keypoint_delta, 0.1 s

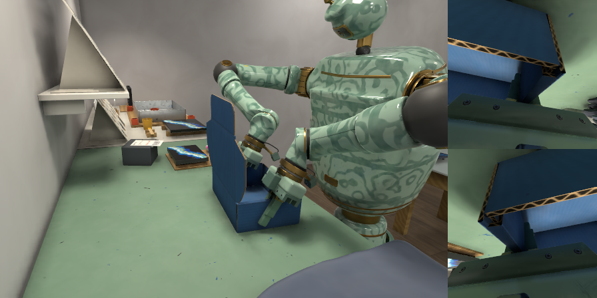R 34 366 821, -46 88 -13, 28 0 -96, 9. L 99 363 595, -47 87 -13, 28 1 -96, 10. Base. Camera 391, 1 30 95, 100 -2 0

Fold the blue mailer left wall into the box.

R499501501503501495501501503 L500511498500502506502501497 B500500500
